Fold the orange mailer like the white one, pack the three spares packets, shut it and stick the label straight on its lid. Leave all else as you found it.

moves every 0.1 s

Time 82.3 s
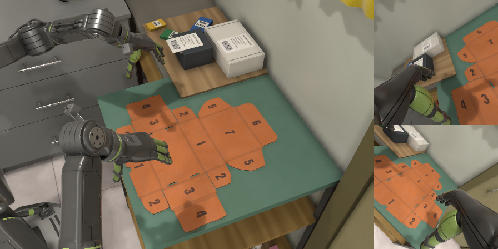C550 R467688377500600501582500557096t515488623i521606624m504606625r487607622l472604602e443681299 L462701476500600500418500442096t515512623i521394624m504394625r487393622l472396602e379686492

R499499500 L499499500
R499497500 L499497500
R498492500e500493500 L498492500e500493500
R498485501e500486499 L498485500e500487501
R498480501e499480499 L499480501e500480500
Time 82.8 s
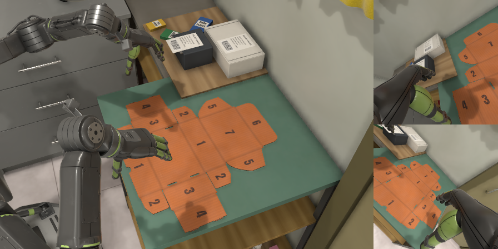C550 R467684377500600501582500557096t515488623i521606624m504606625r487607622l472604602e443677299 L462697476500600500418500442096t515512623i521394624m504394625r487393622l472396602e379682492

R499476500e500478500 L499476500e501477499
R499471500e501476502 L499471500e501474499
R499473500e501478502 L499473500e501477499
R498479500e500482500 L498480500e501482500
R498481500e500482500 L498481500e500482500
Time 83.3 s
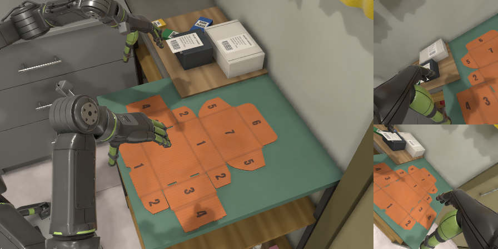C550 R467671377500600501582500557096t515488623i521606624m504606625r487607622l472604602e444666300 L462684476500600500418500442096t515512623i521394624m504394625r487393622l472396602e380670492

R498479501e500480499 L499479501e500480500
R499477501e500478499 L499477501e500478500
R499477500e499478499 L498477500e501478499
R498478500e499480499 L498479500e501480500
R498482500e500483499 L499482500e501483499
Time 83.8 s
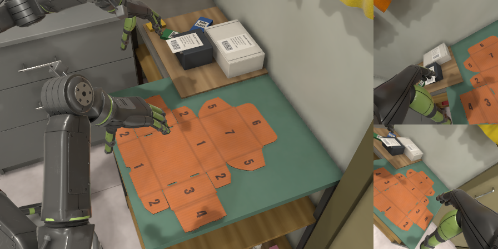C550 R467659377500600501582500557096t515488623i521606624m504606625r487607622l472604602e444654299 L462673476500600500418500442096t515512623i521394624m504394625r487393622l472396602e380659492

R499480500e500482500 L499480500e501481499
R499480500e499481499 L499480500e500480500
R498482500e500483499 L498482500e500483500
R498486500e498483497 L498486500e500485500
R498491501e498488497 L498491500e500490500
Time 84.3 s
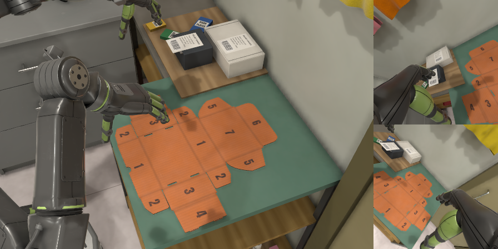C550 R467650377500600501582500557096t515488623i521606624m504606625r487607622l472604602e443644299 L462664476500600500418500442096t515512623i521394624m504394625r487393622l472396602e379649492

hold
hold
hold
hold
hold
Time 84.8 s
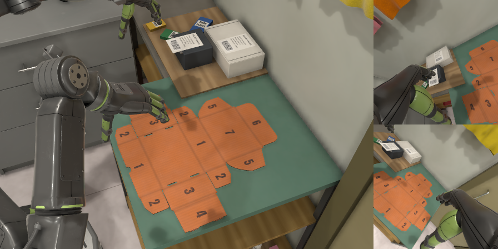C550 R467651377500600501582500557096t515488623i521606624m504606625r487607622l472604602e443643299 L462664476500600500418500442096t515512623i521394624m504394625r487393622l472396602e379648492

B502499495
B509497482
L500499500 B517494464
B524491449
B527489442
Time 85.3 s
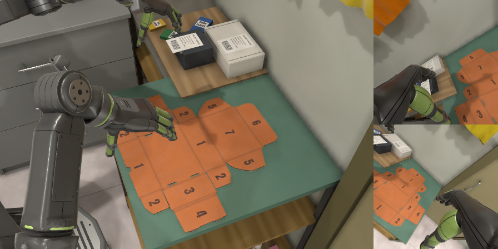C550 R473650364500600500588500547096t515488623i521606624m504606625r487607622l472604602e440643291 L480664463500600500412500452096t515512623i521394624m504394625r487393622l472396602e396648489

B526489445
B521491454
B514495470
B505498488
hold
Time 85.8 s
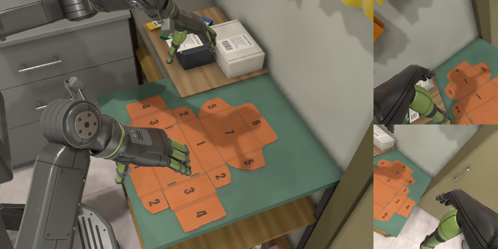C550 R478651350500600501593500536096t515488623i521606624m504606625r487607622l472604602e436643280 L497664448499600500407500463096t515512623i521394624m504394625r487393622l472396602e420648483

hold
hold
hold
hold
hold
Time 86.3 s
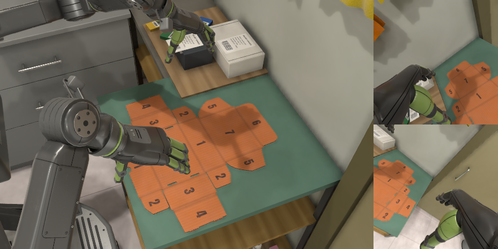C550 R478651351500600501593500536096t515488623i521606624m504606625r487607622l472604602e436643280 L497664448500600500407500463096t515512623i521394624m504394625r487393622l472396602e419648483

hold
R497498501
Rt500499499i500502499
Rt500492497i500509496m500505498r500502499
Rt499485492i500517490m500514492r500509495l499505497
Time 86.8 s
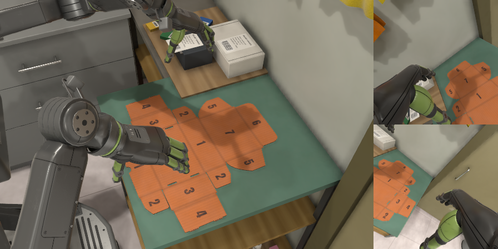C550 R478651351500600501593500536096t515483621i521609623m504609624r487608621l472605602e436643280 L496664448500600500407500463096t515512623i521394624m504394625r487393622l472396602e419648483

Rt501480487i500522485m500516489r500516490l499511492 L499499500
Rt501484487i500517487m500515488r500517488l498517485
Rt499491492i500509491m500509492l499513488
Rt499496495i500504495m500508494r500507494
Rr500505495l499504495
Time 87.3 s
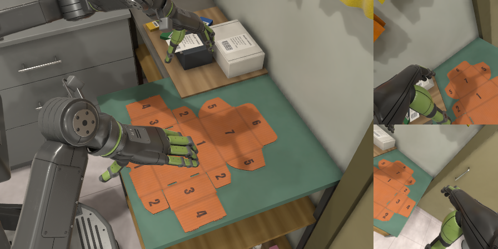C550 R478651351500600501593500536096t515464607i521629608m504629609r487628607l470622587e436643280 L496664448500600500407500463096t515512623i521394624m504394625r487393622l472396602e420648483

Rl499503496
Rr500502498 Lt500501499i500498499
Lt500508497i500491496m500495498r500498499
Lt499515492i500484491m500490494r500492495l499495497
Lt500520487i500479485m500482487r500483489l499489492
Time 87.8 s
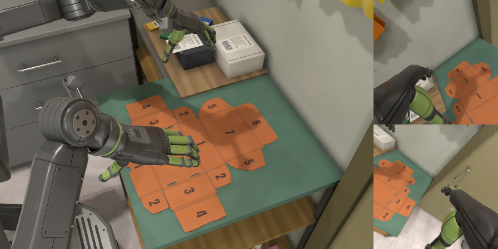C550 R478651351500600501593500536096t515464606i521630607m504631608r487630604l470623586e436643280 L496664448500600500407500463096t515523618i521385620m504386621r487388618l471393600e420648483

Lt501517487i500484488m500482486r500482487l498483485
Lt500509491i500490490r500488491l499487488
Lt500504495m500493494r500493494
Li500498497m500497498r500495496l499496495
Ll499497496
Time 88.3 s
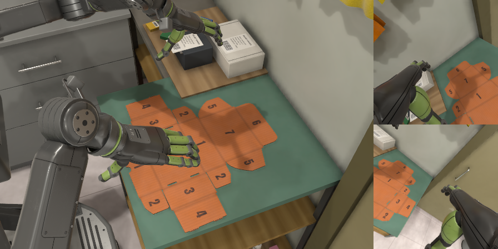C550 R478651351500600501593500536096t515464606i521630607m504631608r487630604l470623586e436643280 L496664448500600500407500463096t515536606i521371607m504370608r487370605l470377587e420648483

R499499501
R499499503501500501500
R499500506503500502500
R498501509504500504500
R498502512506500506500
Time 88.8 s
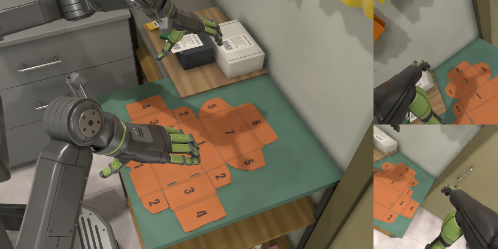C550 R477651354495600506593502536096t515464606i521630607m504631608r487630604l470623586e437643281 L496664448500600500407500463096t515537606i521371607m504369608r487369605l470377586e420648483

R498503516508501507500
R498504520510501509500
R498504523512501511500e509507507
R497503525513502513500e510510507
R497503527515503515500e511510509
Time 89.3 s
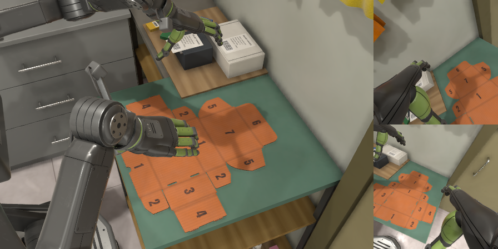C550 R477654366476593527593514535096t515464606i521630607m504631608r487630604l470623586e441646284 L496664448500600500407500463096t515537606i521371607m504369608r487369605l470377586e420648483

R497502530516504518500e510511509
R497502531518505521500e510513511
R497500532519506523500e510516511
R498499533520507526500e509518511
R501497533520508529500e509522512
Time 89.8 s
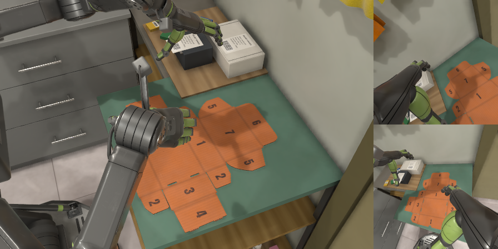C550 R475653385446559560584540535096t515464606i521630607m504631608r487630604l470623586e446654290 L496664448500600500407500463096t515537606i521371607m504369608r487369604l470377586e420648483

R505495531521510532500e508523513
R509495529521511536500e506526513
R514495526522512540500e504529514
R521497522522513543500e501533514
R529501516521514546500e498535514
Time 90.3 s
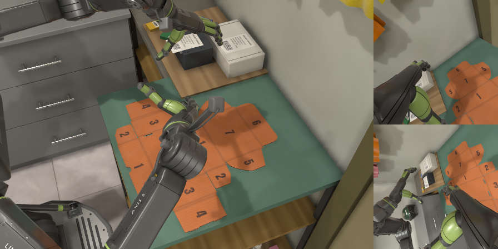C550 R485649400446485583548575545096t515464606i521630607m504631608r487630604l470623586e450669297 L496664448500600500407500463096t515537606i521371607m504369608r487369604l470377586e420648483

R535504510522514550500e495537514
R536503502525513551500
R529495494527511545500e487530505
R519483488526508535500e488519499
R510475485524505526500e490510495
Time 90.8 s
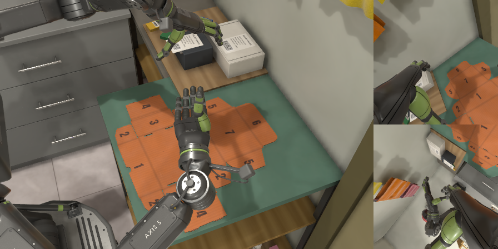C550 R503643397501423563498563577096t515464606i521630607m504631608r487630604l470623586e444685301 L496664448500600500407500463096t515537606i521371607m504369608r487369604l470377586e420648483

R506472483522504522500e492505494
R506474483520503521500e492503493
R507479483518503522500e492501492
R508485484516503524500e492499490
R509491486512502527500e493495488
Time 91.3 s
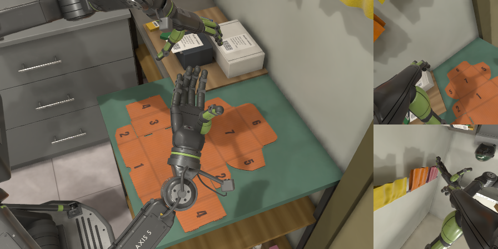C550 R509632386541415533484528594096t515464606i521630607m504631608r487630604l470623586e440686296 L496664448500600500407500463096t515537606i521371607m504369608r487369604l470377586e420648483

R510500492508500533500e494490486
R513515502505499542500e498488489
R517535513503498549500e502492497
R518551521504498552500
R516559524506500552500e510507516
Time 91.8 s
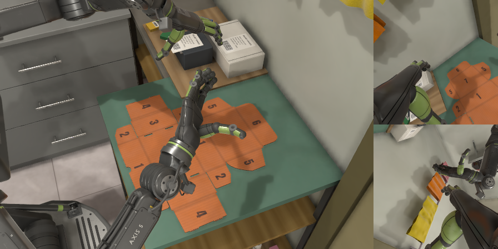C550 R521652390592472527471496595096t515464606i521630607m504631608r487630604l470623586e439683294 L496664448500600500407500463096t515537606i521371607m504369608r487369604l470377586e420648483

R510561526507502550500e511510519
R503558525508504547500e511510521
R496556524508507545500e511509522
R491553523507509543500e511508523
R486549522507511541500e510508524
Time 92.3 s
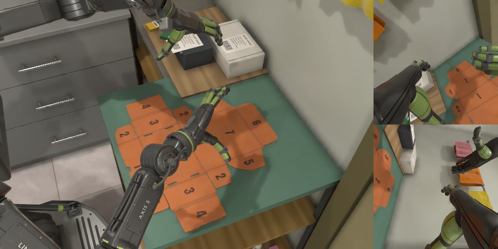C550 R521687403585549518500465594096t515464606i521630607m504631608r487630604l470623586e445689306 L496664448500600500407500463096t515537606i521371607m504369608r487369604l470377586e420648483

R482544520506513538500e509507524
R480539517505516535500e509505524
R480533513504518532500e509505525
R484524509503519528500e507506526
R490515504501520522500
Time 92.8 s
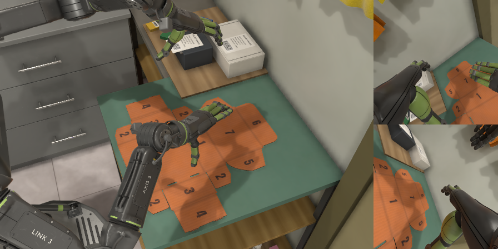C550 R510707410546589503550471582096t515464606i521630607m504631608r487630604l470623586e450692319 L496664448500600500407500463096t515537606i521371607m504369608r487369604l470377586e420648483

R497504497499521515500e503508525
R504496489498520510500e501509525
R509491483498519508500e499510523
R510491478497518507500e497510523
R507493476497517507500e496510521
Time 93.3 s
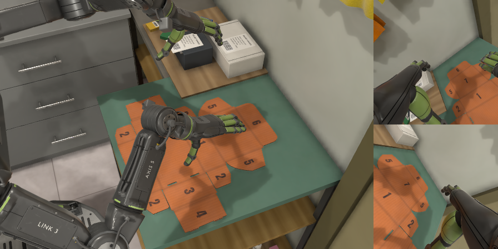C550 R513705401526596488580486558096t515464606i521630607m504631608r487630604l470623586e450697332 L496664448500600500407500463096t515537606i521371607m504369608r487369604l470377586e420648483

R504496475497516508500e495509520
R500499476498514509500e495508518
R497501479498513510500e496507517
R495503481498512510500e496506516
R494504483498510509500e496505514
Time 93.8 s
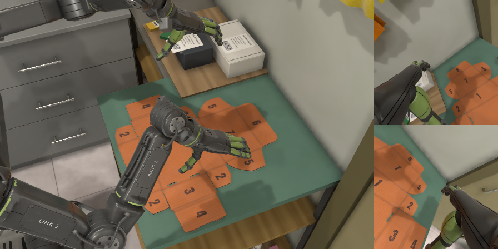C550 R511706389504598481593503536096t515464606i521630607m504631608r487630604l470623586e447702341 L496664448500600500407500463096t515537606i521371607m504369608r487369604l470377586e420648483

R493504486499508509500e496504511
R492503489499507508500e497503510
R493502491499506506500e498502508
R494503493499505505500e498502506
R495502495500503504500e499501505
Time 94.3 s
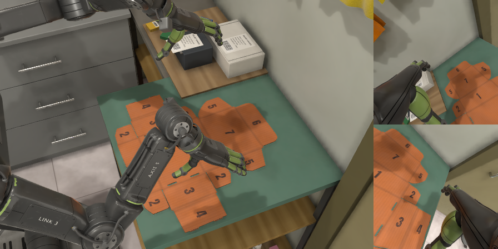C550 R507709384489597481595516525096t515464606i521630607m504631608r487630604l470623586e445704346 L496664448500600500407500463096t515537606i521371607m504369608r487369604l470377586e420648483

R496500497500502503500
hold
hold
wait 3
R498498501
hold
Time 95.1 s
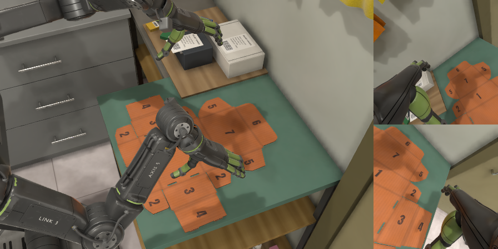C550 R506709384487597481595518524096t515464606i521630607m504631608r487630604l470623586e445704346 L496664448500600500407500463096t515537606i521371607m504369608r487369604l470377586e420648483

hold
R499502500t500502502i500497502m500497502r500498502l501498502 L491515505500498502500t500497502i500502502m500503502r500503502l501502502e495503509
R499506500t500509509i500488510m500487510r500488510l502488511 L484532509501497503500t500490509i500512510m500512510r500513510l502512511e490510517
R498508500t500512510m500487510l502488511 L482538512501496504500t500488510m500512510l502512511e489516517
R498508500t500511508i500488509m500488509r500488509l501488510 L482538512501496504500t500490507i500512509m500512509r500512509l501512510
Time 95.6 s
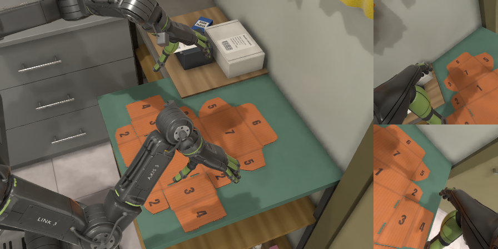C550 R506712384487597481595518524096t515473615i521619616m504619618r487620614l472609599e444705346 L490677452495600501409496459096t515527615i521381616m504380618r487381614l472391599e416652488

R499507500t500508504i500487508m500488507r500488508 L482537511501496504500t500493504i500512508m500513508r500511508
R499507500t500505503i500488507m500489507r500489507 L481537510501496505500t500495503i500512507m500512507r500511507l499503502
R499508500t500504502i500494503m500495503r500495503 L482537511501496505500t500496503i500507504m500505503r500505503
R499508500t500505503i500496502m500496502r500496502 L482537511501497504500t500495503i500504502m500503502r500504502
R499507500t500508504 L482537511501497504500t500492504
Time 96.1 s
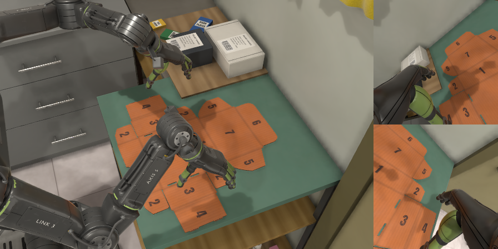C550 R506717384487597481595518524096t515483620i521607624m504607625r487608621l472605602e442707345 L481699458487599503413490452096t515517620i521393624m504392625r487392621l472395602e410664494

R499507500t500505501i500494502m500496501 L482537511501496504500t500495501i500505502m500504501
R499508500500500499500t501500500i500499500m500499500 L482537511501496504500t499500500i500501500m500501500e488516507
R499508500t500503501i500499500 L483537510501496504500t500498501i500501500m500501500e488514507
R499507499i500503499m500501500 L483537511501496504500t500490503i500503501m500502500
R499507499t500502502m500501500 L483535510501496504500t500497501i500497499m500499500
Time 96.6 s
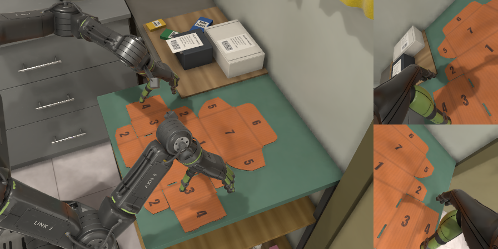C550 R506721383488597481596517524096t515488623i521605624m504606625r487607622l472605602e440709344 L471720464479598503418484445096t515509624i521400626m504395626r487393622l472395602e403673499

R499504500 L489521506t500501500i500495498
Li500495498
R499499500
hold
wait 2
L499498500
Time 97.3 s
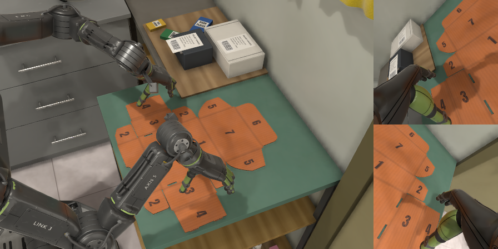C550 R506722384488597481596517524096t515488623i521606624m504606625r487607622l472605602e439709344 L469723465478597503419483444096t515512623i521399626m504394626r487393622l472395602e401676499

L498497500
hold
hold
hold
R498509500 L502510500500500501500
R497519500500499500500 L504520499
